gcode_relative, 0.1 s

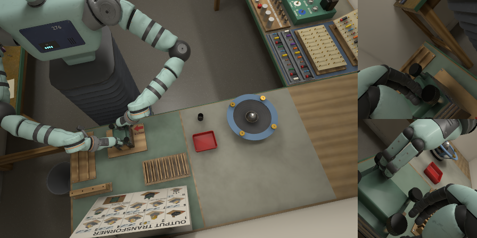R 450 98 136, -1 0 -100, 0 100 0, 27, tips 13 19 105, 20 59 105, 5 58 105. L 370 161 135, 0 0 -100, 0 100 0, 28, tips 11 -20 104, 20 -61 105, 6 -59 105. Base. Camera 779 392 1097, -38 1 -93, 20 98 -7

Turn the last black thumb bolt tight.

T1 G91 G1 X-9.9 Y0.3 Z0.3 A0.0 B0.0 C0.0 S27.1
T2 G91 G1 X-9.5 Y0.2 Z-0.2 A0.0 B0.0 C0.0 S27.2
